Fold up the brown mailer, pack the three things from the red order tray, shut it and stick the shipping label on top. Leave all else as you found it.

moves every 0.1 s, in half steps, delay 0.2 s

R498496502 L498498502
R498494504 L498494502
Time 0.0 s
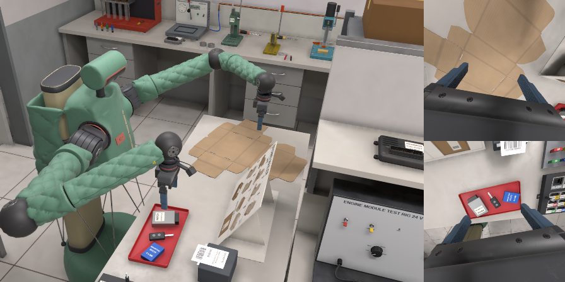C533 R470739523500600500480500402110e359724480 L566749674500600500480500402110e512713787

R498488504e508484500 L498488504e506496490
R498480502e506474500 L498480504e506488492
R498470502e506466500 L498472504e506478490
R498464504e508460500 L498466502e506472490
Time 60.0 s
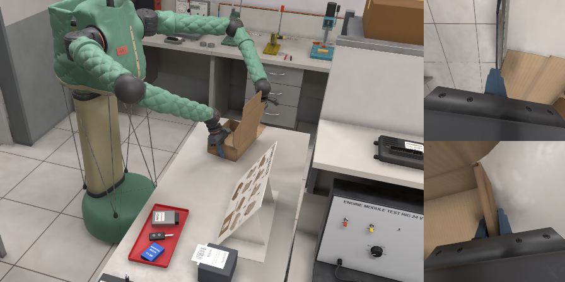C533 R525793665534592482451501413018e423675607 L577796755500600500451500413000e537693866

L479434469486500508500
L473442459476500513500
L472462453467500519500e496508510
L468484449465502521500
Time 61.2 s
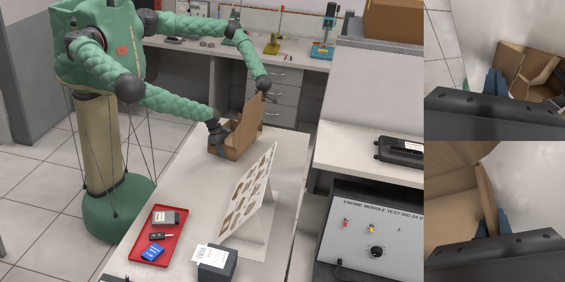C533 R525793665534592482451501413018e423675607 L567785738481592465455460420010e535697870

L481450469507494476500
L477458465507492472524
L473470461501492472500
L471482457495494474513
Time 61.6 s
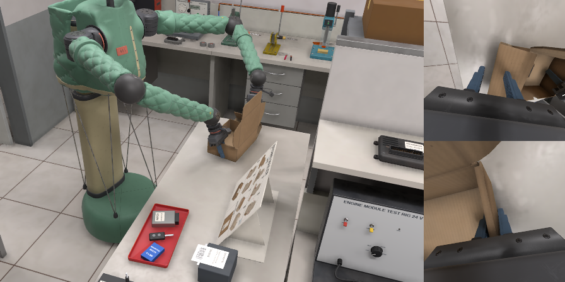C533 R525793665534592482451501413018e423675607 L564775733495594467453469417042e536691869

L469498455491494476500
L470510453489494478492
L470520453489496482500e509522460
L471522455490498486500
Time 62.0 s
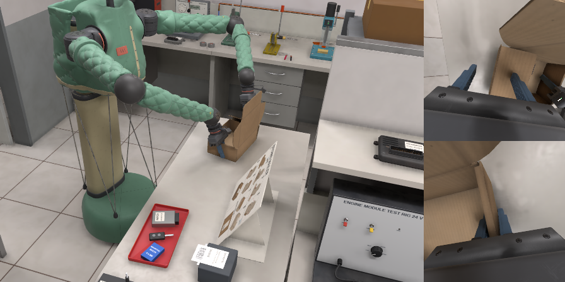C533 R525793665534592482451501413018e424675607 L559771724516592465453476415076e538690865

L481514473
L490506490500500498500
hold
hold
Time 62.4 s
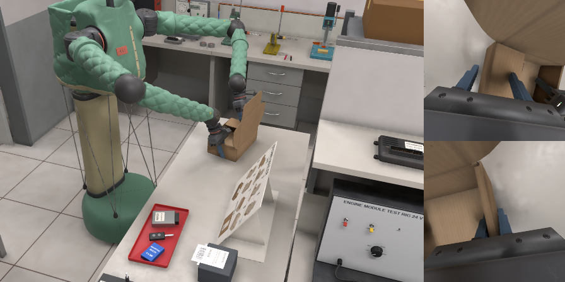C533 R525793665534592482451501413018e424675607 L554775715526588460452476416068e539694859

hold
hold
L496510492510500492488
L494522488520500487473
L496530490527500485500
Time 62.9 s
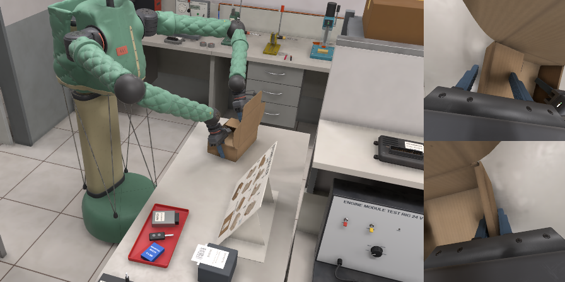C533 R525793665534592482451501413018e424675607 L554775715526588460452476416068e539694859

L502532500527500485476
L504534506518500489500e508504454
L500544502510500494493
L502544502
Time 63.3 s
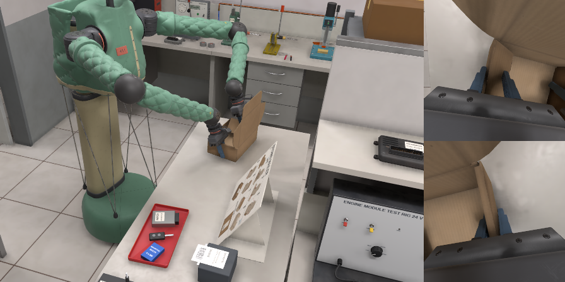C533 R525793665534592482451501413018e424675607 L554780715535590475451495413031e542694849

L500546502500502502490
L502540506500500500485
L502532506500500500490
L500522504500500502492
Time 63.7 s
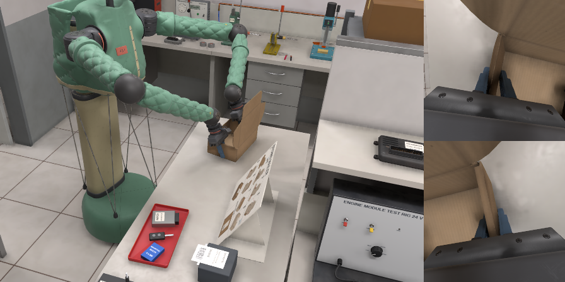C533 R525793665534592482451501413018e424675607 L555787716537590479450500413021e542696846

L498516502500500502493
L496514498500500502495
L496512498502500502495
L496512498502500502495
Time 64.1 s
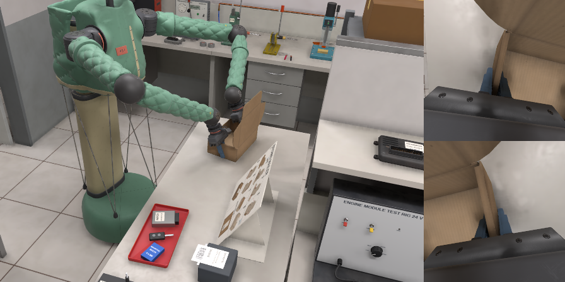C533 R525793666534592482451501413018e424675607 L555789717538590479451500413010e542697847

hold
hold
hold
L496514498
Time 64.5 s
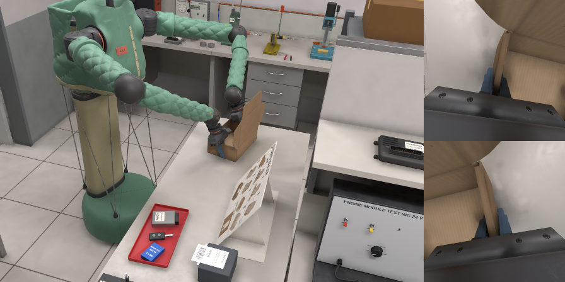C533 R525793665534592482451501413018e424675607 L555789717537590479451500413009e542697847

L496518498
L496526498
L496534498
L496544498500500500506e501518482
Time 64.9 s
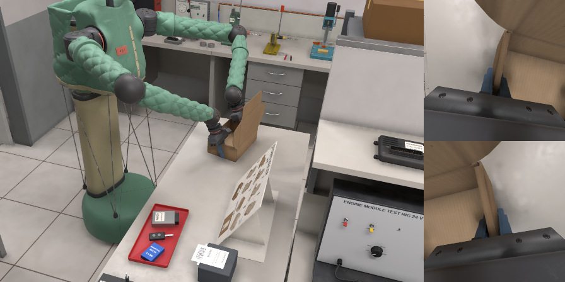C533 R525793665534592482451501413018e424675607 L555789717537590479451500413009e542698847

L496556498
L496560498
L496554496
L500546496
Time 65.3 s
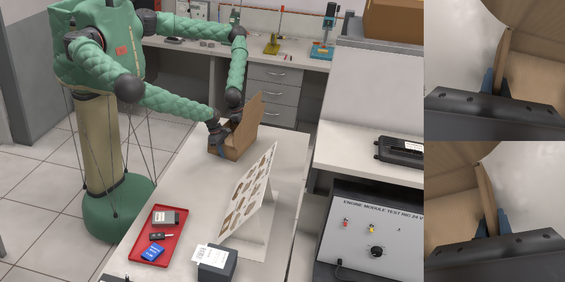C533 R525793666534592482451501413018e424675607 L555792717537590479451500413009e542698846

hold
hold
hold
hold
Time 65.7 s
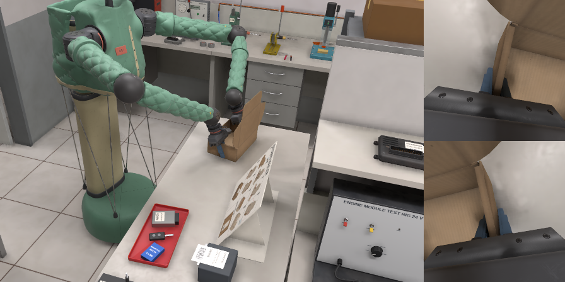C533 R525793666534592482451501413018e424676608 L555793717534592481451501413010e542698845

hold
R504506498494504494506 L502516492496502494514
R506480498494504494510e504494504 L500484490496502494518
R506440500e498466500 L500438490494502492500
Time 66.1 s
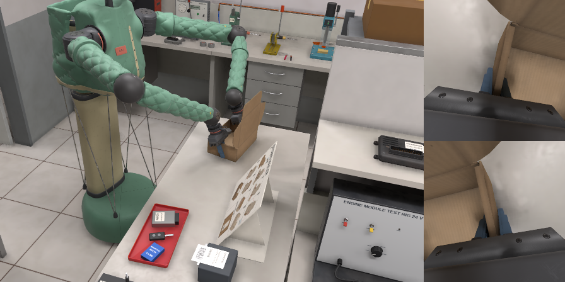C533 R525793666534592482451501413018e424676608 L555793717534592481451501413010e542698845

R498404500e490446496 L496396496494502492511e504454514
R486388500498500498500e482440491 L492382504496506496500e503450518
R476402497502498502500e482448495 L492396506498510498500e499458516
R462442485508496514500e476470489 L500432508498522500500e497474520
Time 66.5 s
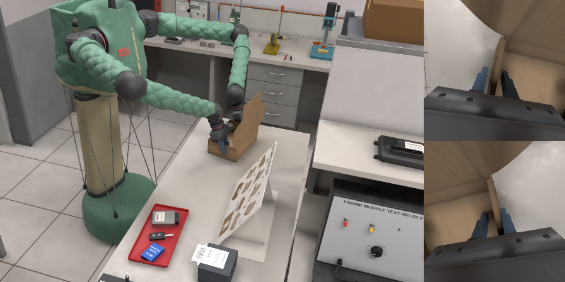C533 R527784665535591480450500413028e422668606 L556783715536591480450500414031e542693847

R451480470513496526494e470490485 L512460510498532504500e493478530
R445502464517494531500e471504483 L518476511498538506500
R441504464519492531491e467508481 L516476511498538504500
R437498460517492531500 L514470514496540504500
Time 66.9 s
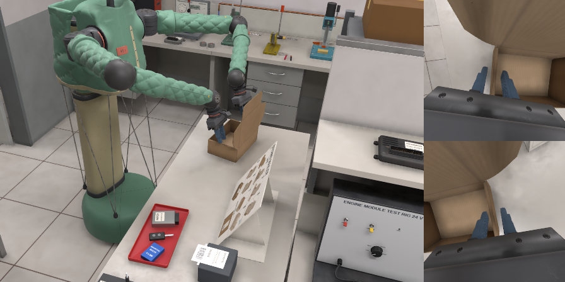C533 R520769662527595485452500412028e415659603 L556766718532591473437499422031e541685855

R437496456515492527506 L509468516496538504500
R440498442511490520500 L509468518498538504500
R444502426506490512513e457518479 L507470516498538504503
R451506412502488506500e451512478 L510470514498540504500
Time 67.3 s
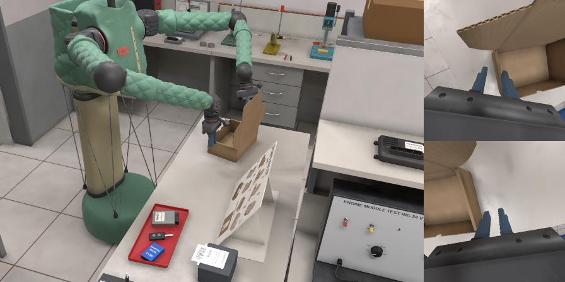C533 R508770654506600498457500410019e405659598 L560761720520591463418495443031e539681864

R453508404500486502507e447514478 L511470516498540504500
R453510400500486500500e443520478 L511472516498540504500
R453508402500488500507e449518482 L511470516496538504500
R451508400500488500500e450520484 L509470518498540504500
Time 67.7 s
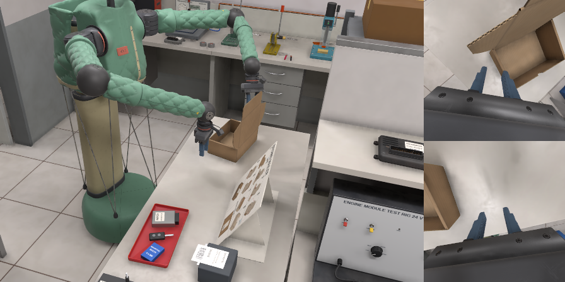C533 R498771636500600501466501406039e391660592 L562755724506591458405492469034e537679870

R453506404498486500507e452518486 L509470518498540504500
R453508402498486500500e456518489 L509470518498540504500
R453508402500488500508e460516491 L513472516496538504500
R455506404500488500500e460520491 L518472509494536502500
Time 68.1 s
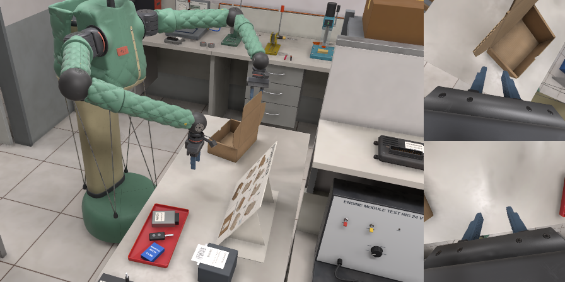C533 R489773615500600501475501403053e377662587 L565749728491590457401488497034e536679873

R453506402500486500507e464520493 L522474501490536498500
R453508402500486500500e468518495 L528478491486536494500
R453508402498488500507e472516497 L535484483482534493500
R455506404498488500500e476514497 L539480473480532491500
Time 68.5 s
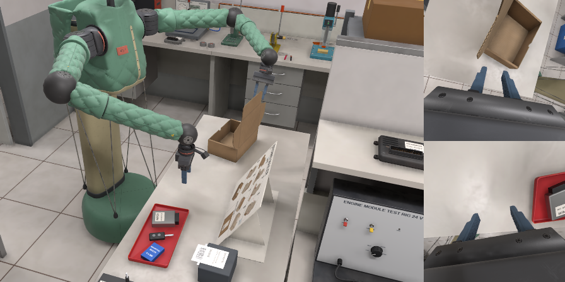C533 R480774594500600501485501401068e365665585 L569743730478588457404488525034e536679872

R453506404500486500507e478518497 L539484473480530491500
R453506404500486500500e486518498 L525488483486518494500
R453508406498488500507e494520498
R455506406498488500500e498522498
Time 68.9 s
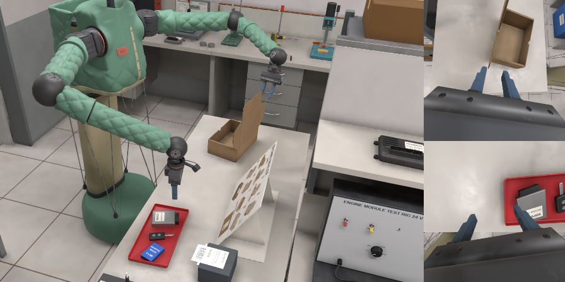C533 R471776573500600501494501400082e355667583 L577740725472583452412498548034e538683867

R457504413498488500500e504522498 L498498504500500500500
R474502447e510514500
R491500482e520508501
R500496500500498500500
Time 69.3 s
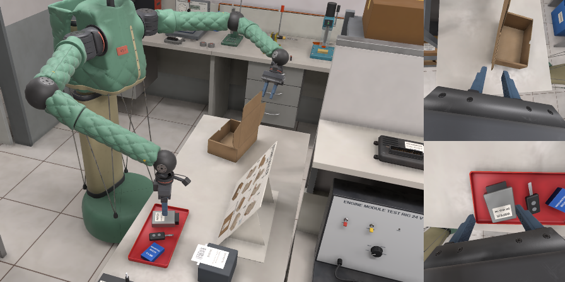C533 R462778553500600501504501400089e349670583 L578739724471582451414500550034e538683866

hold
hold
hold
hold
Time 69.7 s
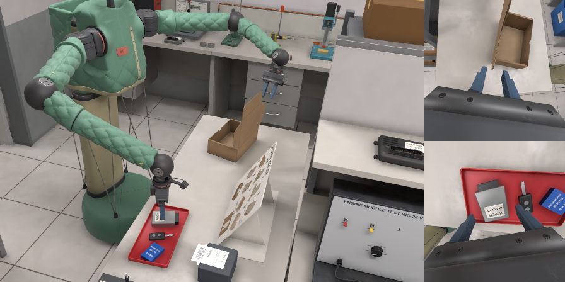C533 R461779550500600501505501400089e349670583 L578740724471582451414500550034e538684866

R498496502 L498496504
R498494502 L498498506
L500498506
hold
hold
